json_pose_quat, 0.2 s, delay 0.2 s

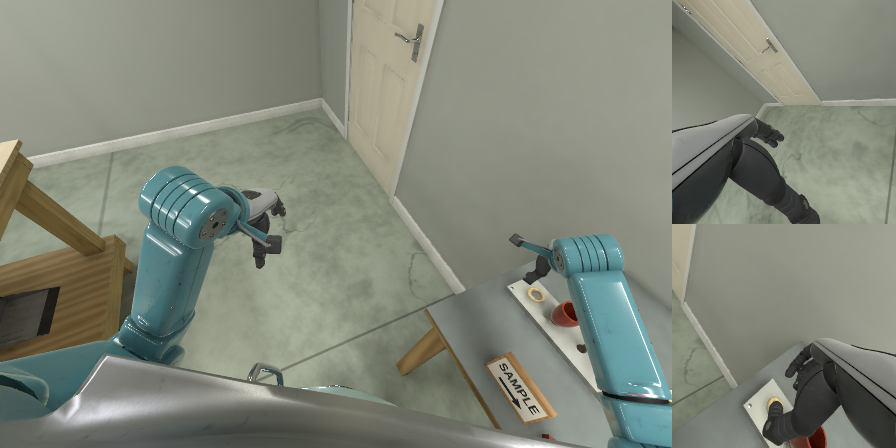R 467 -401 116, 0 1 -100, 74 -67 -1, 25, tips 16 19 109, 16 75 111, 6 44 72. L 368 180 268, 0 0 -100, -100 0 0, 96, tips 15 12 123, 21 -106 124, 4 -106 125. Base. Camera 107 12 675, 60 10 -80, 16 -99 0
{"right": {"position": [0.467, -0.401, 0.116], "rotation": [0.004, -0.913, -0.407, 0.000], "gripper": 0.025, "thumb": [0.016, 0.019, 0.109], "index": [0.016, 0.075, 0.111], "middle": [0.006, 0.044, 0.072]}, "left": {"position": [0.368, 0.180, 0.268], "rotation": [0.000, 0.707, -0.707, 0.000], "gripper": 0.096, "thumb": [0.015, 0.012, 0.123], "index": [0.021, -0.106, 0.124], "middle": [0.004, -0.106, 0.125]}, "base": [0.000, 0.000, 0.000]}

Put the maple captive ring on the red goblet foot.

{"right": {"position": [0.451, -0.451, 0.062], "rotation": [0.002, -0.956, -0.295, 0.002], "gripper": 0.031, "thumb": [0.016, 0.014, 0.108], "index": [0.015, 0.079, 0.109], "middle": [0.006, 0.044, 0.074]}}
